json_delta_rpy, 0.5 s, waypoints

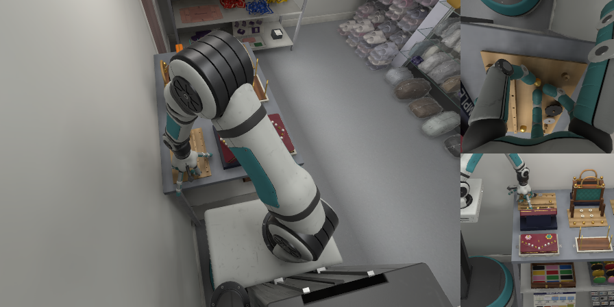R 417 270 14, 0 0 -100, 71 70 0, 20, tips 0 -18 133, 113 -36 129, 10 14 132, -11 14 133, -109 -35 132. Base. Head -12 60. Camera 7 175 824, 49 -10 -87, -21 -98 0

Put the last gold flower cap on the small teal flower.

{"arm": {"position": {"x": 0.0, "y": 0.3, "z": -4.1}, "rotation": {"roll": -0.2, "pitch": -0.1, "yaw": 0.1}, "grip": 0.06, "thumb": {"thumb_x": 0.0, "thumb_y": 5.0, "thumb_z": 0.0}, "index": {"index_x": 0.1, "index_y": 0.0, "index_z": -0.1}, "middle": {"middle_x": -3.0, "middle_y": -4.0, "middle_z": 0.0}, "ring": {"ring_x": 3.1, "ring_y": -4.1, "ring_z": 0.0}, "little": {"little_x": -2.9, "little_y": -1.1, "little_z": -2.9}}, "base": {"forward": 0.1, "left": 0.2, "turn_left": 0.0}}
